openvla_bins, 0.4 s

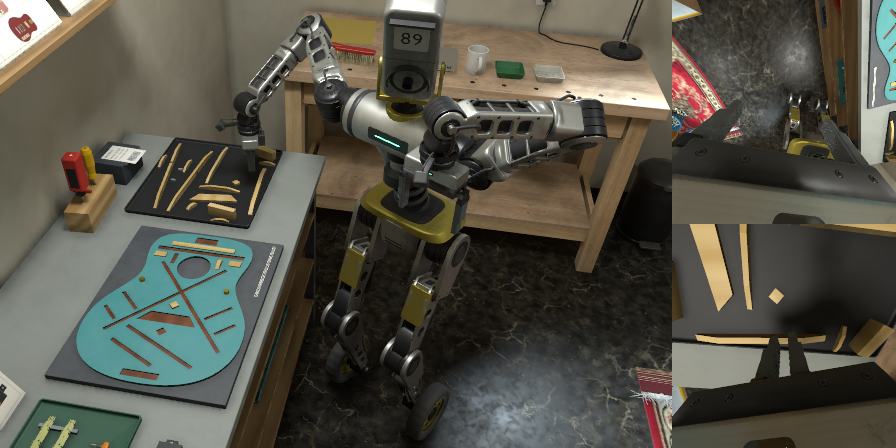R -260 -181 1953, -2 77 63, -14 -63 76, 13. L 179 -21 1222, -3 77 64, -76 -43 48, 110. Base. Camera 1181, 3 -77 -64

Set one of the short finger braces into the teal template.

142 93 182 126 169 162 30 128 128 128 128 128 128 255 128 128 128
